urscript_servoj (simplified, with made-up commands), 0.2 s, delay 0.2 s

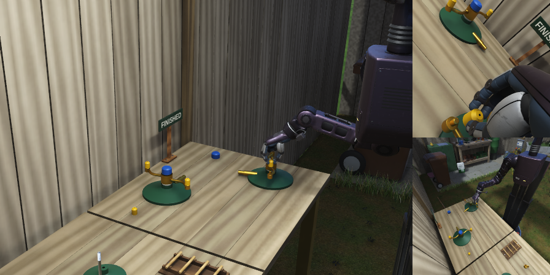R joints -18 25 16 118 31 -65 -2, 371 -306 115, 3 1 -100, 100 1 3, 10, tips 13 29 103, 21 51 105, 4 51 105, -8 36 47, -18 35 43. Torso joints 849. Base. Camera 185 1286 849, 24 -89 -38, -96 -27 3
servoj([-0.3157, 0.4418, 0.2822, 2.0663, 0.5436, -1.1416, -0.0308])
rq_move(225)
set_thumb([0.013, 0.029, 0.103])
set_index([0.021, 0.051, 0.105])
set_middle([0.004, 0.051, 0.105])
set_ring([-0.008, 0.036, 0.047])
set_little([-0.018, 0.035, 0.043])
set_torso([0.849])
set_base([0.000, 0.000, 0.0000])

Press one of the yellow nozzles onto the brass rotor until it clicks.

servoj([-0.3217, 0.4081, 0.2497, 2.0471, 0.4917, -1.1042, -0.0362])
rq_move(255)
set_thumb([0.015, 0.045, 0.097])
set_index([0.018, 0.040, 0.101])
set_middle([0.005, 0.043, 0.101])
set_little([-0.017, 0.034, 0.044])
set_base([0.000, 0.000, -0.0003])
